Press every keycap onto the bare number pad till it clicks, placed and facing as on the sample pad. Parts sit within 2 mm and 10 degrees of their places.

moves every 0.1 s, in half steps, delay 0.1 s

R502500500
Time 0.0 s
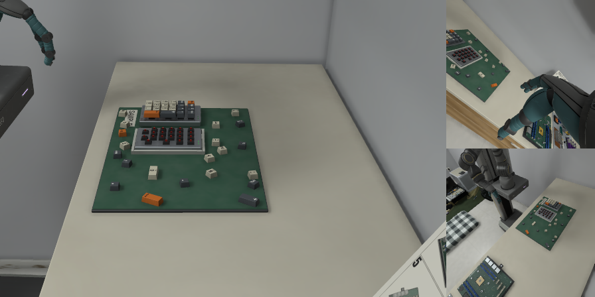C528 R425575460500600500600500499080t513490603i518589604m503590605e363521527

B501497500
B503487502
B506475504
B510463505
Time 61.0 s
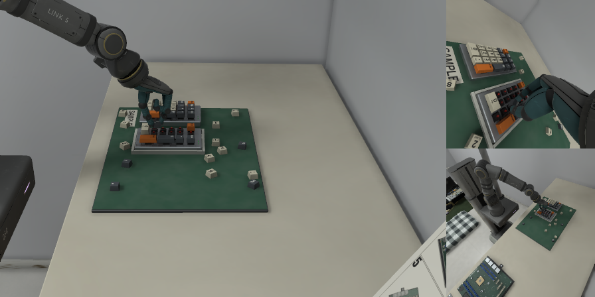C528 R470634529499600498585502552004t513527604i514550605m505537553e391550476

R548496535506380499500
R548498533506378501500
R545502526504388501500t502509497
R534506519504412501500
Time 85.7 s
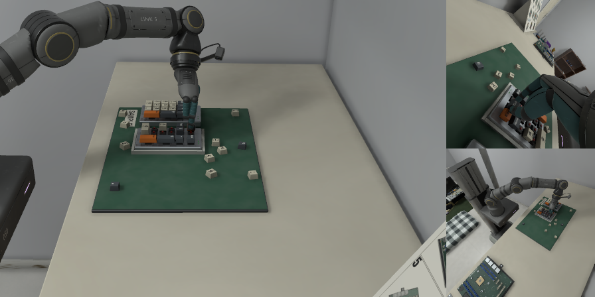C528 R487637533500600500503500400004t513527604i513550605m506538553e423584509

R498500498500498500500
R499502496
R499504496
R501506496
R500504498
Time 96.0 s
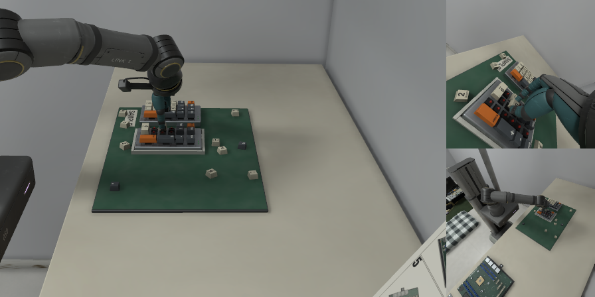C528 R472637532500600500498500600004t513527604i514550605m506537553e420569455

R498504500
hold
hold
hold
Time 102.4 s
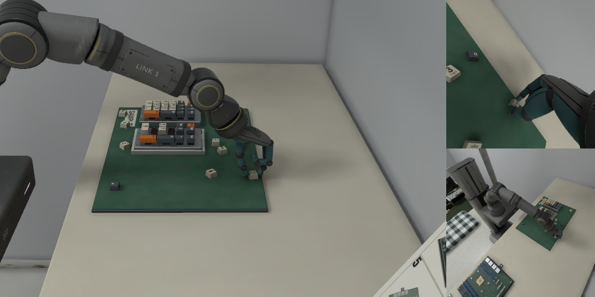C528 R520645496500600500597500524006t513526605i513553606m505537562e424569470

R500498498t500501499i500497499
Rt501505498i501494498
R500492498t501509497i501491496m500500497
R496482501t501512496i502489496
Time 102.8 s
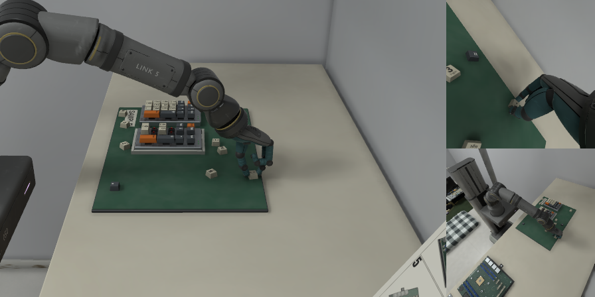C528 R520645496500600500597500525005t513526604i513551605m505537562e424570470

R481468509500502500500
R459458520500506500500m500500497
R423462542500508500500t501511497
R391472559500512500500m500500497
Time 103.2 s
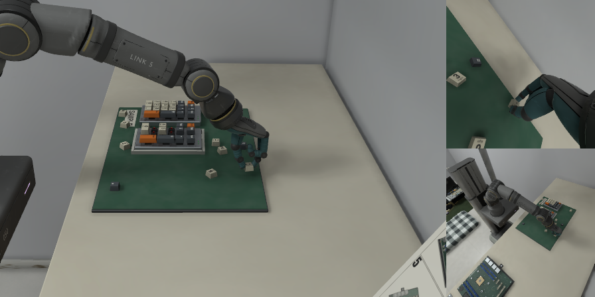C528 R516640498500600500597500523004t513527604i514550605m505537558e421567471

R364470574502514500500
R352464578502516500500
R345470581502516502500m500500498
R345482581500518502500
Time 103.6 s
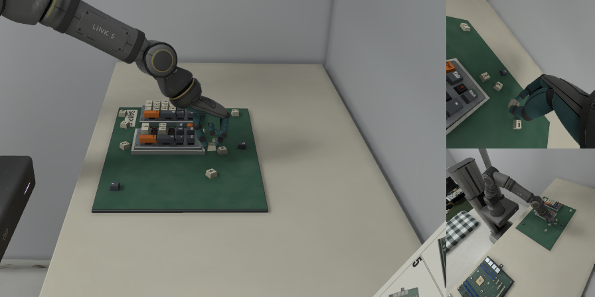C528 R496635509501600500599499516004t513527604i514550605m505537556e406556478

R345496581500518502500
R354502578500516502500m500500498
R378506564500514502500
R408508548
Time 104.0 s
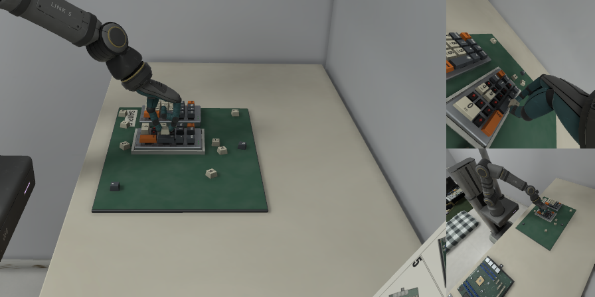C528 R472634522500600500600500507004t513527604i514550605m505537554e389550481

R445512529500506500500
R472516514
R489516507
R498512502500500502500
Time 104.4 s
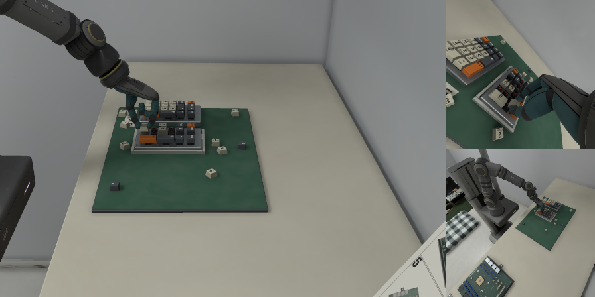C528 R463636526501600500600499503004t513527604i514550605m505537553e384549480

hold
hold
hold
hold
R502504498
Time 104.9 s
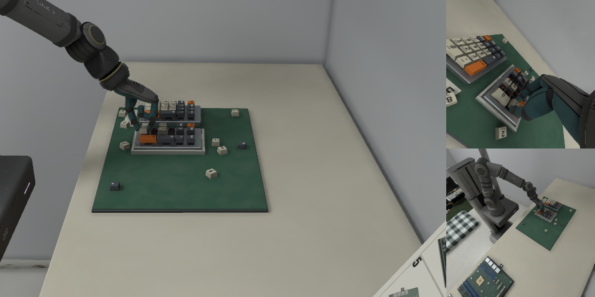C528 R462637527500600500600500503004t513527604i514550605m505537553e384549481

R504510499500498500500
R504512499
R502512498
R500514498
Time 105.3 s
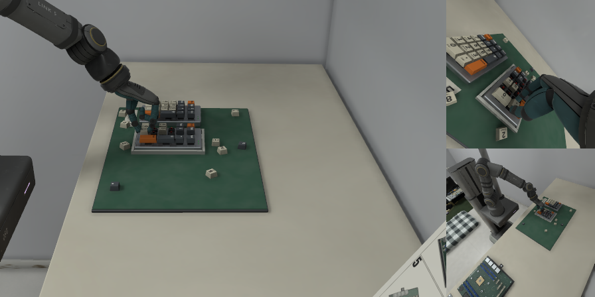C528 R463639527500600500600500504004t513527604i514550605m505537553e385549481

R500514498
R500516498
R500516498
R500518498
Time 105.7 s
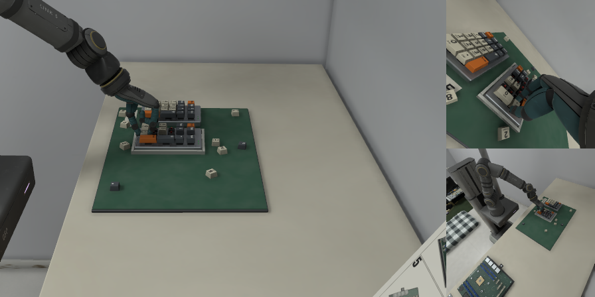C528 R463640527500600500600500504004t513527604i514550605m505537553e386549482

R502518498
hold
hold
Rt503511497i501491498m500501499
hold
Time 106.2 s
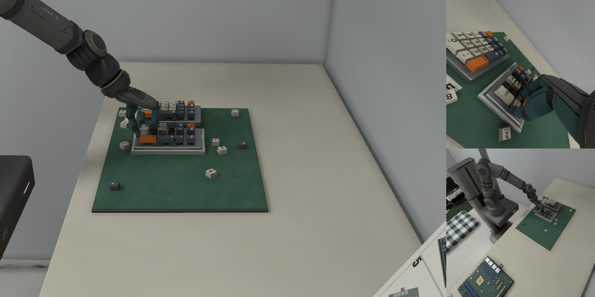C528 R463641527500600500600500504005t513526604i513549605m505537553e387549482

R500514498t501512497i502490497
R500514498
R500512498t500509498i501493498
R500504500t500503499i500498499
R500496500t500499500i499501500
R500492498i499501500
R500488498t500498500i499502500
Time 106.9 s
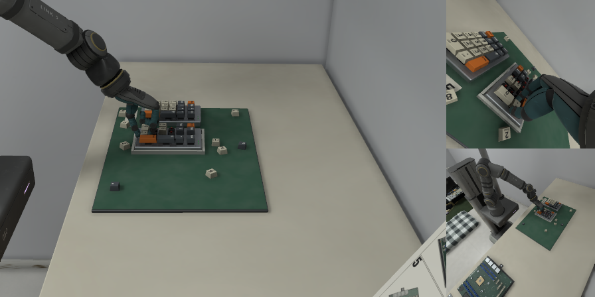C528 R463641527500600500600500504006t513525605i514550605m505538552e387549482

R500476498t501498500i500502500
R498466502500502500500t500496500i500506500m500500501
R484468524500512500500t500498500m500497503
R467480550500524500500m500499504
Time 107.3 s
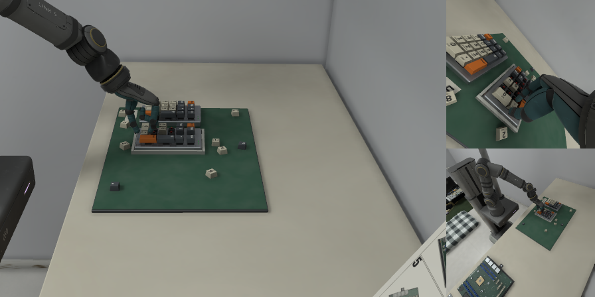C528 R463638527500600500600500504010t513523605i513553605m505538552e385549481

R448490582500538500500m500500505
R435498602500548500500m500500505
R433502604500550500500m500500503
R439506592500544500500m500500502e545522557
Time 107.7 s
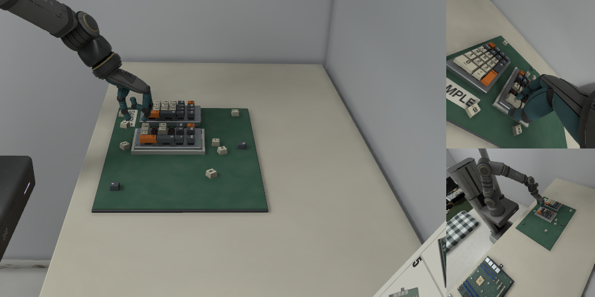C528 R456635537500600500599500487013t513521605i513557605m505537558e386550485

R457518561500530500500m500500502
R477530531
R495532507m500500502
R503528494m500500502
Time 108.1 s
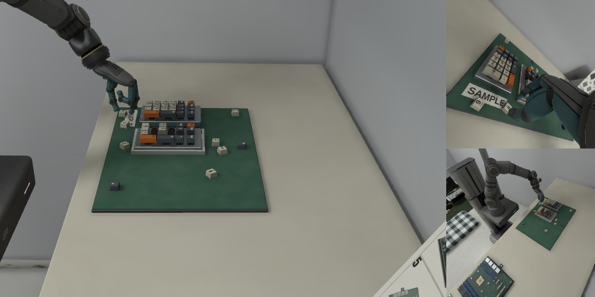C528 R448638549500600500595500468013t513521605i513558605m505536560e392553492

R505518491
R505512491
R505506495
hold
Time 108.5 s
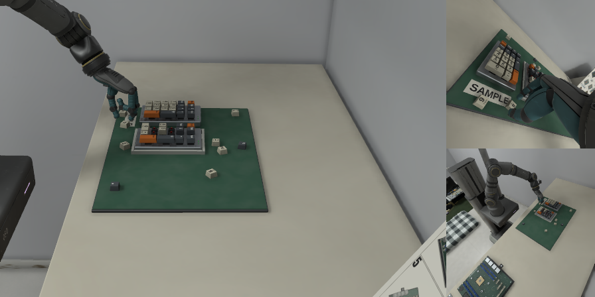C528 R448642548500600500594500467013t513521605i513558605m505536562e394554493

hold
hold
R502506498
R502514498
R502516498
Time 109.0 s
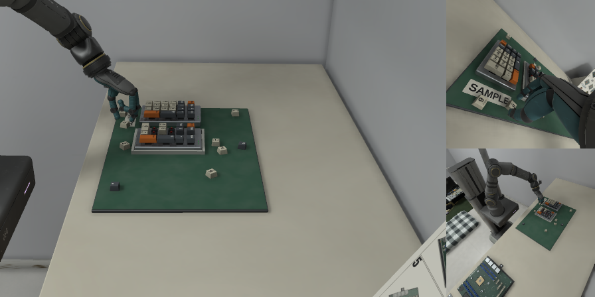C528 R449642548500600500594500467013t513521605i513558605m505536562e394554494

R500514498
R500508498
R500504498
hold
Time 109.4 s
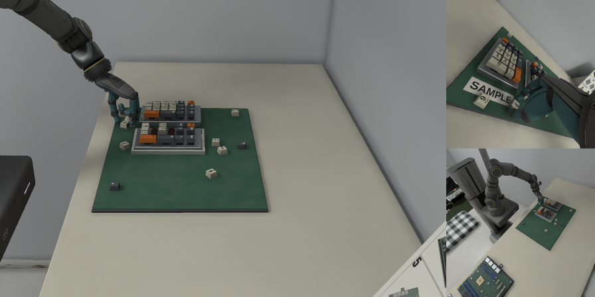C528 R449644548500600500594500467013t513521605i513558605m505536562e395554494

hold
hold
Rt500505500i500495500
hold
Rt500505500i500495500
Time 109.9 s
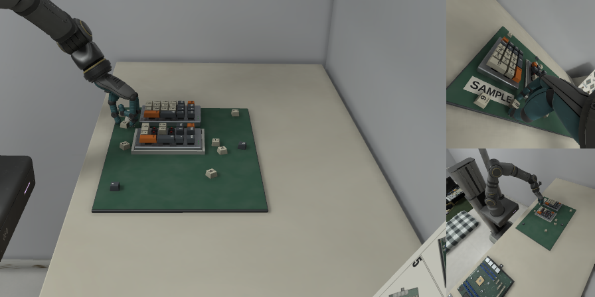C528 R449645548500600500594500467010t513523605i513556605m505536562e395554494

Rt500505500i500495500
Rt499505500i500495500
Rt500501499i500498499
R500492498t500505498i501495498m500500499
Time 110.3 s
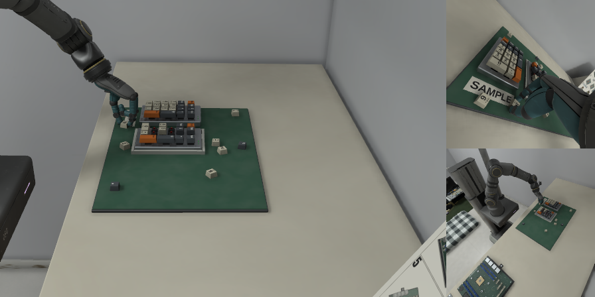C528 R449645548500600500594500467004t513527605i513552606m505536562e395554494

R503480496500498498500t501509497i502491497m500500498
R509452493500482498500t501511497i501490497m500500497
R520430487502462500500i501490497
R538436477502428500500t501511497m500500497
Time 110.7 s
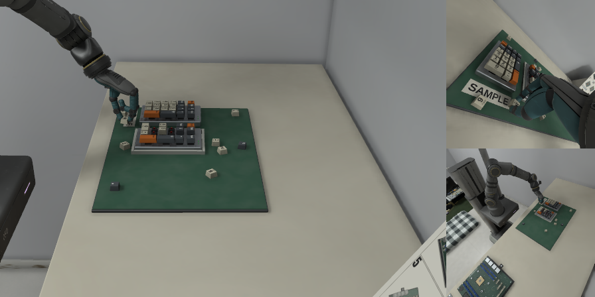C528 R449641548500600500596500471003t513528604i513551605m506536560e394553493

R551458469500400502500
R553480467500394500500m500500497
R549490470500404498500
R544494474503416496500
